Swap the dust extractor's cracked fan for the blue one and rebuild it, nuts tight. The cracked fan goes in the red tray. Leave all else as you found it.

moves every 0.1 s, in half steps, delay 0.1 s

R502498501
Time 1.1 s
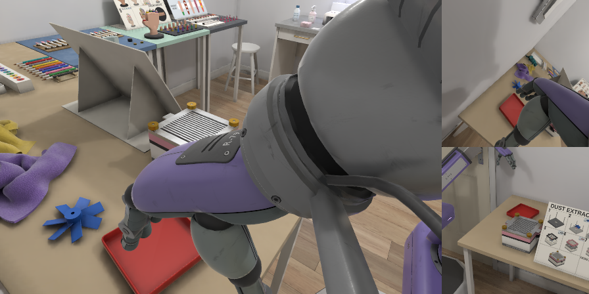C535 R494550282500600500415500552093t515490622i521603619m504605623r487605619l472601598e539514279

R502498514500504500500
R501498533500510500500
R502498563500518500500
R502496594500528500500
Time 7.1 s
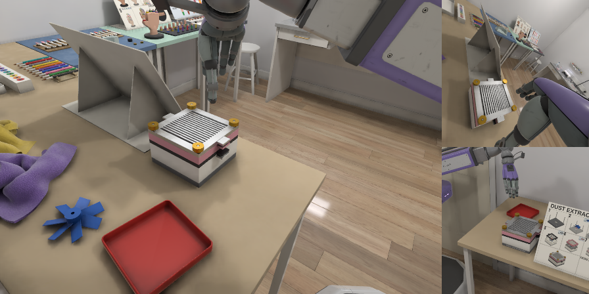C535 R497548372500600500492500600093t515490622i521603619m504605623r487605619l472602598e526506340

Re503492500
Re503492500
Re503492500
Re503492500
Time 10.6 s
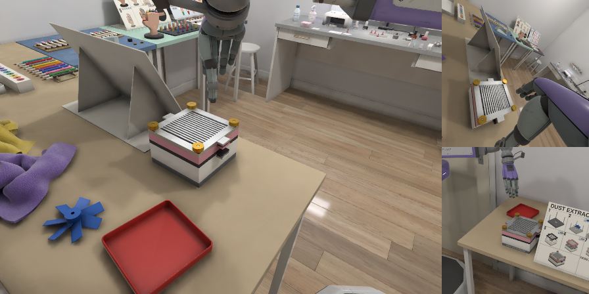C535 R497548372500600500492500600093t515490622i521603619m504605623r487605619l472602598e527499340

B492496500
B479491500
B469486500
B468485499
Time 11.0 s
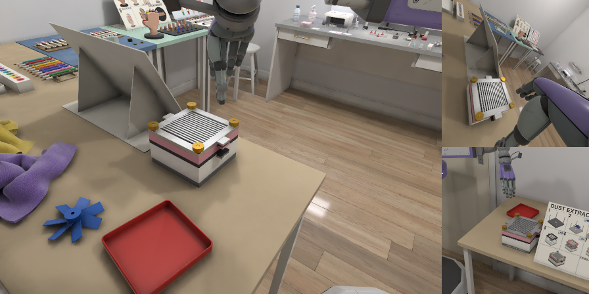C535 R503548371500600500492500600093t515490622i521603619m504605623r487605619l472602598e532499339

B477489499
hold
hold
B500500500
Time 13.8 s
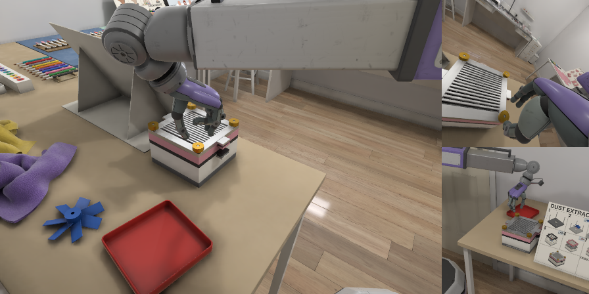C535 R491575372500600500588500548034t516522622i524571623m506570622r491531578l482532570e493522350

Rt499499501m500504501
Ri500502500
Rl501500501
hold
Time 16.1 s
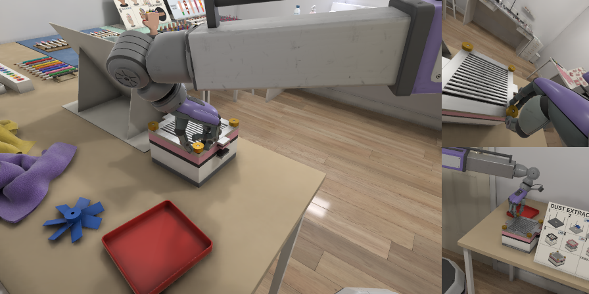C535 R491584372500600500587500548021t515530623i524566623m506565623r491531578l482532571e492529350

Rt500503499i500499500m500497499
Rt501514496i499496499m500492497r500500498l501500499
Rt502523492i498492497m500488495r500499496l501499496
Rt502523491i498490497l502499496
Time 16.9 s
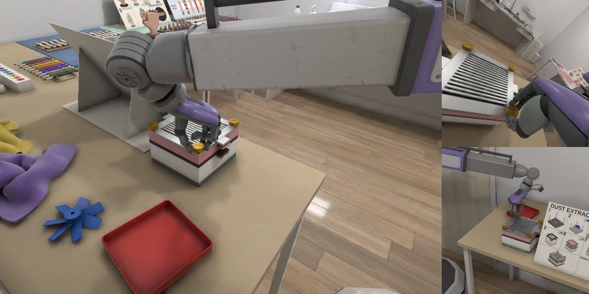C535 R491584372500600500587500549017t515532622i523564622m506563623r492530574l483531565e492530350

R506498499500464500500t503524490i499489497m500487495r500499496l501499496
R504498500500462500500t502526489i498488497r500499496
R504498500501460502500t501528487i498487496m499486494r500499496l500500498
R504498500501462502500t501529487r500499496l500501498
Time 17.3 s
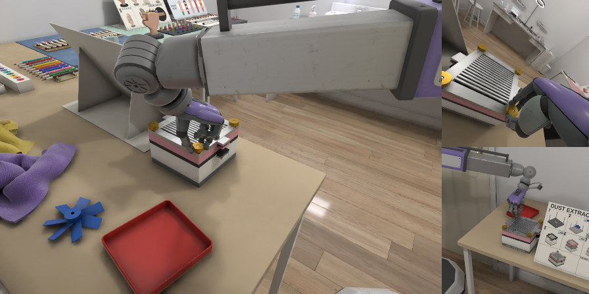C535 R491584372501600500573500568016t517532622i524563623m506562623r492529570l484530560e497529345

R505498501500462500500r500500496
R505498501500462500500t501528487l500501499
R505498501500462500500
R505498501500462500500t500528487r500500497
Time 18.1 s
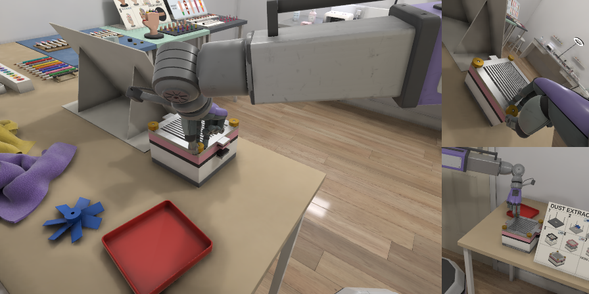C535 R491584372500600500526500597015t517532622i524563622m505561623r492528565l483531557e512529340

R504498502500478500500
hold
hold
R504498502500454500500
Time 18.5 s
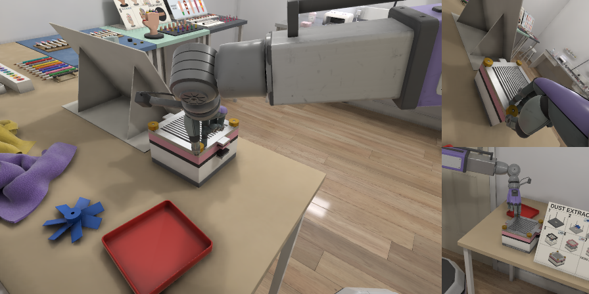C535 R491584372500600500509500600015t517532622i524563622m505561623r492528565l483531557e517529339

R504498502500408500500t499528487i497487496r500501498
R505498501498390501500
R504498502498388501500
R504498502499392503500
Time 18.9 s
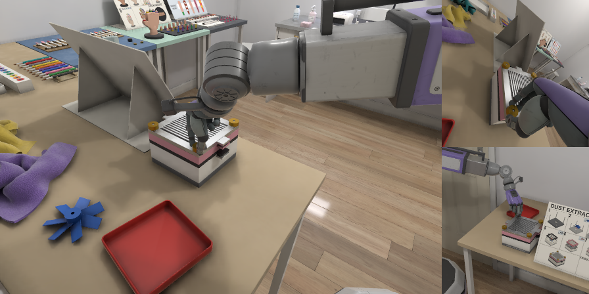C535 R491584372501600500458501591015t516533622i524564622m505562623r492529564l483531557e530528343

R504498502499400503500
R504498502499404503500
R502498503499406503500t500526488i498486496m501486494
R502498503498402501500
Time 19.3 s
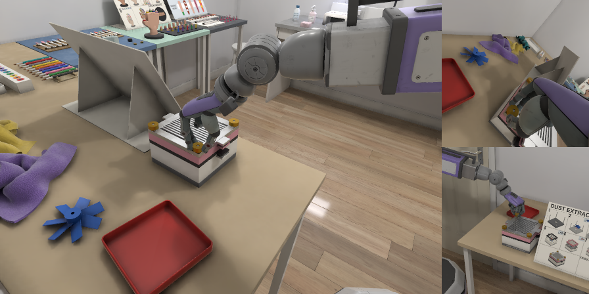C535 R491584372501600500407501537015t515533621i524564622m504563623r492529564l483531557e541528356

R501498502498396501500
R501498502497388502500
R501498502497386502500
R498498501497386499500
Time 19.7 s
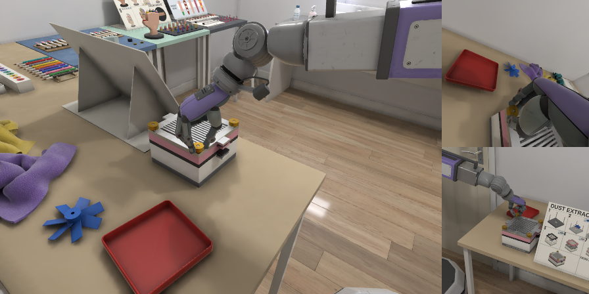C535 R491584372500600501407501464015t513533621i524563622m505563623r492529564l483531557e537528373

R498498501497388499500
R500498500497386499500t503527488
R500498500499386498500
R500498500499386498500
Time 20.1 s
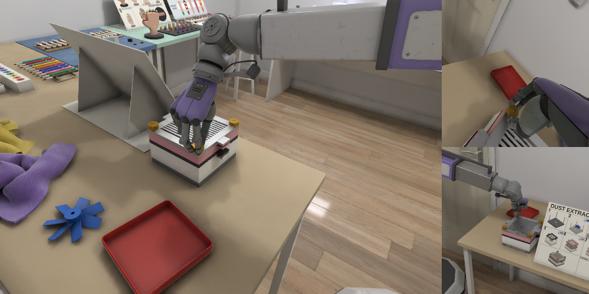C535 R491584372499600501463500407015t513532622i524563622m505563623r492529564l483531557e520529386

R500498500499386498500
R499498498498404497500
R499498498498446497500t504527488i497487496
hold
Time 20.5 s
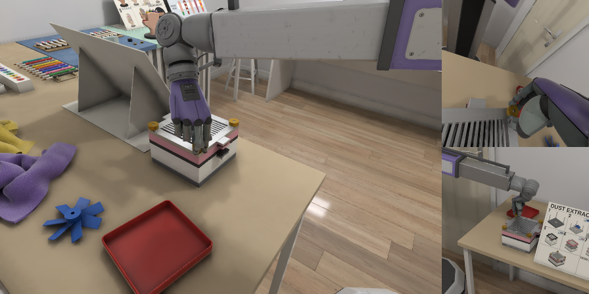C535 R491584372499600500540500408015t513532622i524563622m505563623r492529564l483531557e499529385

R502498499
hold
R502498499500502500500t502517494i498492498m500491496r500500499
R502496499500506500500t500503499i500499499m500498499r500500499l501500500
R502496499500524500500t500499500i500501500m500501500r499500500l499500500
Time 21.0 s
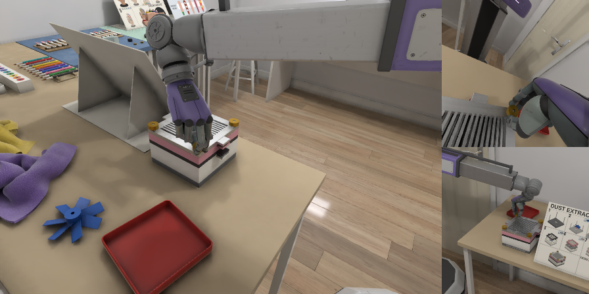C535 R491584372500600500546500411016t514532622i524563622m505563623r492529564l483531557e497530385

R502496499500562500500r499500500l499500500
R502496499500592500500t500500499i499500500m500501500r500500499l500500501
R504496500500608500500t500500499i499500500m500501500r501500500l501500500
R505496501501610502500t501497500i500504500m500504500
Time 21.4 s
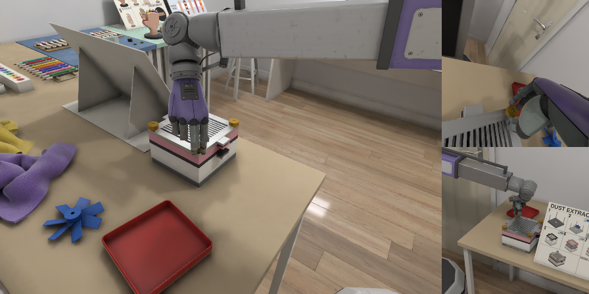C535 R490584372501600500498500400021t513529622i524565623m505565623r492529564l482531557e511529388

R504498500501610502500t502494500i500508500m500506500r500501506l500500505
R503498501501610502500i500508500r499501506l500500509
R503496501501608502500t501497500i500504500m501503500l500499508
R503498501501610502500r499500503l500500506
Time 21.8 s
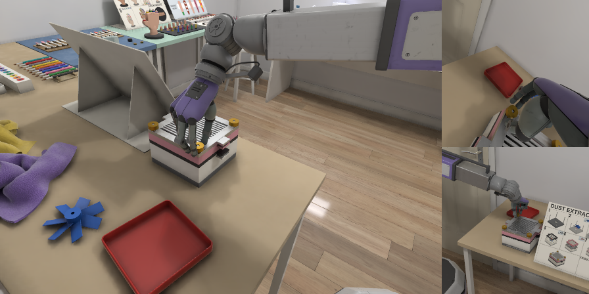C535 R491584372502600500434501425032t515524622i524572623m505570623r492529569l482531561e527529383

R503498498502610503500t500501500i500498500r499501503l500501503
R503498498502608503500i500498500r500501503l500501503
R502496499502600503500r500501503
R502496499503598501500r500501503l501501502
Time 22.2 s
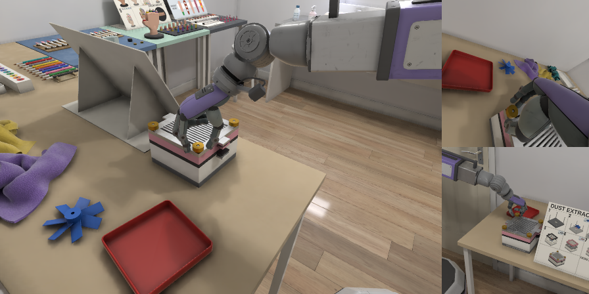C535 R491584372501600499400501495032t515524622i524572623m506571623r492531573l482531566e540528367

R502496499503596501500l501501502
R500498500503596501500r500500502l500501502
R500498500504598500500r500500502l500501502
R500498500504604500500l500501502
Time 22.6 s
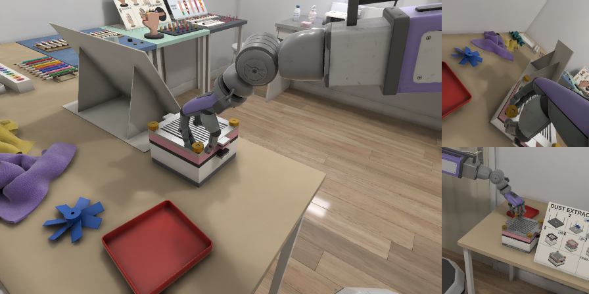C535 R491584372500600498421501561032t515524622i524571623m506571623r492531577l482532568e538528351

R501496502504608500500
R499496503503610498500
R499496503502612499500l500500501
R500498500501610497500
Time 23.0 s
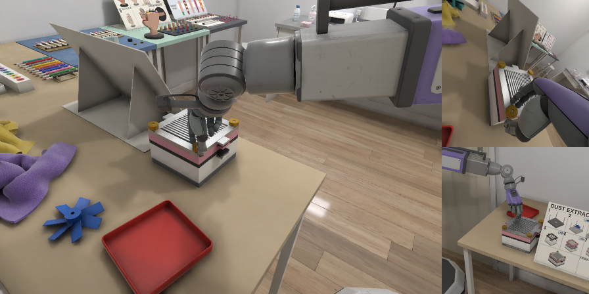C535 R491583372499600499487501599032t515524622i524571623m506571623r492531578l482533570e523528341

R503498501501610497500
R501498502501610497500
R501498502501610497500
R500500500498608497500
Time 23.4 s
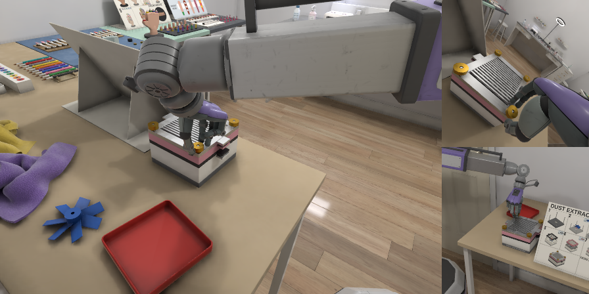C535 R491584372498600500563501578032t515524622i524571623m506571623r492531578l482532570e502529343

R501498502498576497500
R501496502498534497500
hold
R503498501
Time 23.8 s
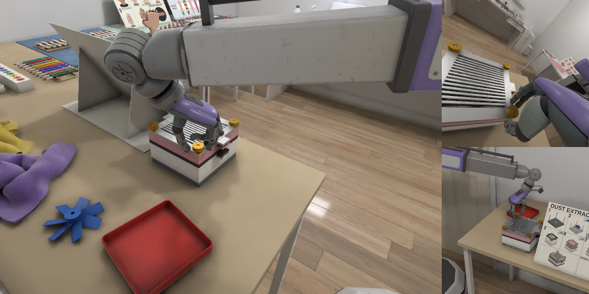C535 R491584372500600500594500534032t515524622i524571623m506571623r492531578l482532570e490529353

Ri500502500m500498499
Rt500504500i500498500m500495499
Rm500495500
Rt500504500m500496500
Rt500504500i500497500m500496500
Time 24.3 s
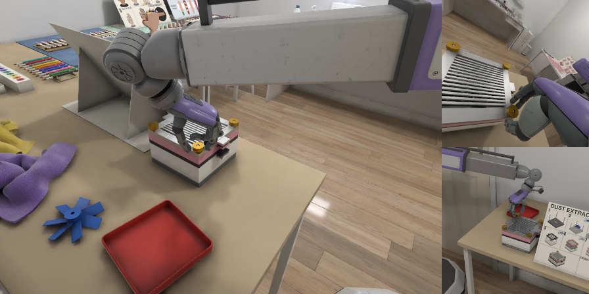C535 R491584372500600500594500534027t515527622i524570623m506567622r492531578l482532570e490529353

Rt500504500m500495500
Rt500504500i500497500m500500501
Rt500499500i500497500m500501500
hold
Ri500497500
Ri500497500
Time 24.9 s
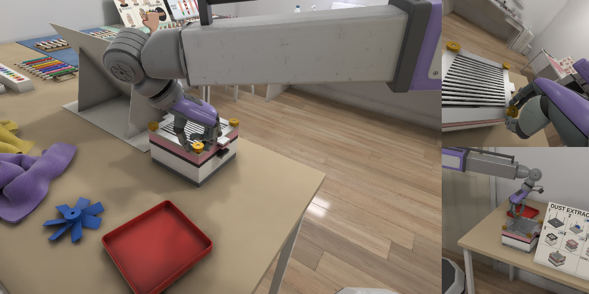C535 R491584372500600500594500534022t515528622i524565623m506566623r492531578l482532570e490529353

Rt500502499i499500500m500499499
Rt501509497i499498499m500495498r500499498l501500499
Rt501512497i499496499m500494498r500499496l502499496
R503498501500498500500
R503498501500468500500t501512497i499494499m499494498r500499496l502499496
R503498501501426502500t501513496m499493498r500499496l501499496
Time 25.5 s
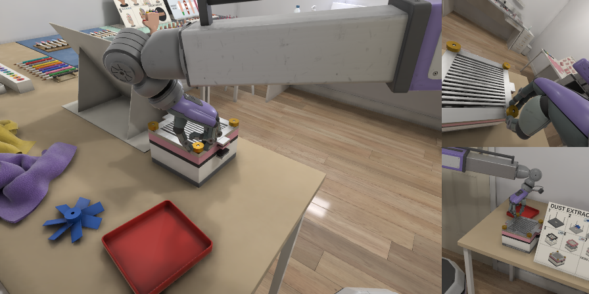C535 R491584372500600500594500534019t515531622i524565623m507564622r492531576l483532567e490529353

R503498501501398502500t501514495i499493498m500492497r500499496l501499496
R503498501500390500500t501516494i499492498m500492497r500499496l501499496
R504498502500390500500t501518493i499491497m500491496r500499496l501500496
R503498501501390502500t501519493r500499496
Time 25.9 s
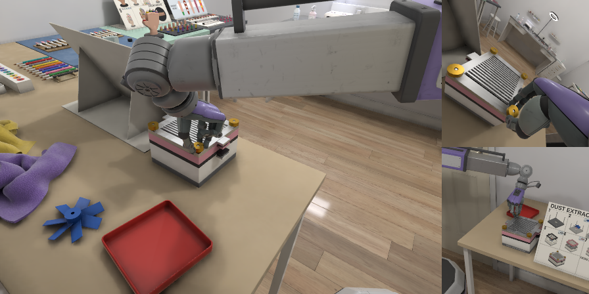C535 R491584372501600499554500584018t515531622i524564622m506563622r492529572l484530562e503529342

R503498501501390502500r500499496l500500498
R503498501501390502500r500499496l500500498
R503498501499390503500i498492499r500500496
R503498501499390503500
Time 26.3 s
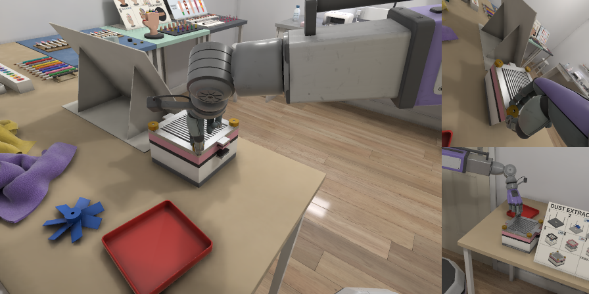C535 R491584372502600500476501597017t515531621i524563622m506563622r492528568l484530559e524528341

R502496503499392503500
R502498503499400503500i499491497r500500497l500501500
R502498503498404504500
R502498503498404504500
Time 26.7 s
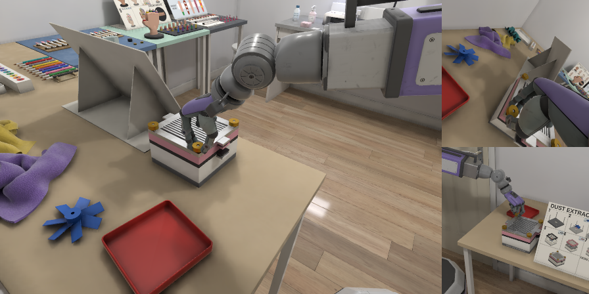C535 R491584372502600500415501553017t516532621i524564623m506563622r492528566l483531557e539528352

R501498502498402504500
R501498502498398501500
R499498503498392501500
R498496501496388500500
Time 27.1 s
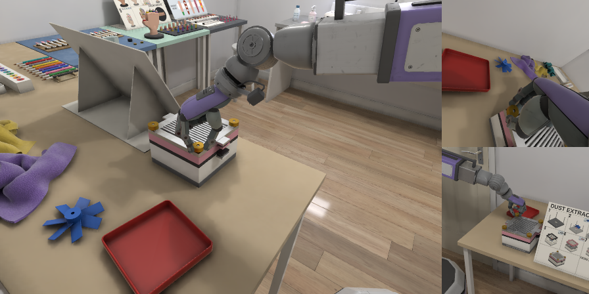C535 R491584372501600501401501484017t516532621i524564622m506564622r492528564l483531557e539528368

R500496500496388500500
R500498500497388499500
R500498500497390499500t499518493i498492498m500491497r499501498
R500496500497390499500
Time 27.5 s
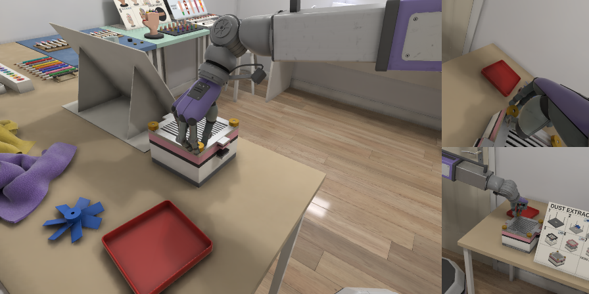C535 R491584372500600501444501417017t516532621i524563622m506563622r492528564l483531557e525529384

R500496500497390499500
R500498500499390498500
R500496500498400497500
R500496500498438497500
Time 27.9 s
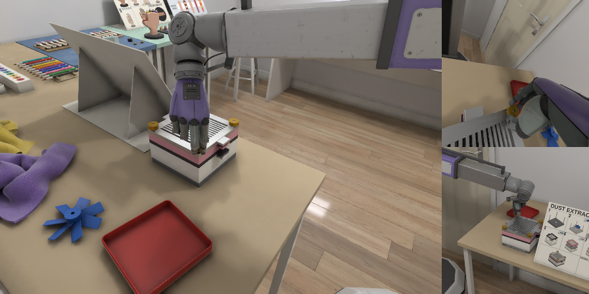C535 R491584372499600501521501402017t515532621i524564622m506564622r492529564l483531556e504529387

hold
hold
Rt500517493r500500499
R502496499500504500500t500508497i499496499m500496498
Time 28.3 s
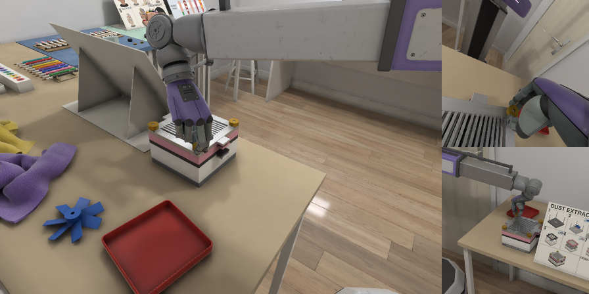C535 R491584372500600500547500411017t515532621i524564622m506564622r492529564l483531556e497529384

R502494499500514500500t500499500i500501500m500501500r499500500l499500500
R502494499500550500500r499500500l500500499
R502496499500586500500m500501500r500500499l501500500
R504498500501604502500t500500499i500501500m500501500r501500500l501500500
